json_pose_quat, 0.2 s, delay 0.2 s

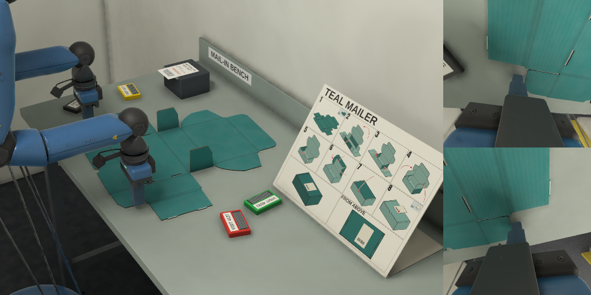R 329 -199 29, 0 0 -100, 0 -100 0, 0. L 330 216 29, 0 0 -100, -1 -100 0, 0. Base. Camera -95 -1494 1055, 38 75 -54, 89 -45 1
{"right": {"position": [0.329, -0.199, 0.029], "rotation": [0.001, -1.000, 0.002, 0.001], "gripper": 0.000}, "left": {"position": [0.330, 0.216, 0.029], "rotation": [0.001, 1.000, -0.003, 0.000], "gripper": 0.000}, "base": [0.000, 0.000, 0.000]}

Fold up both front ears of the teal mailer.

{"right": {"position": [0.328, -0.197, 0.011]}, "left": {"position": [0.329, 0.212, 0.011]}}
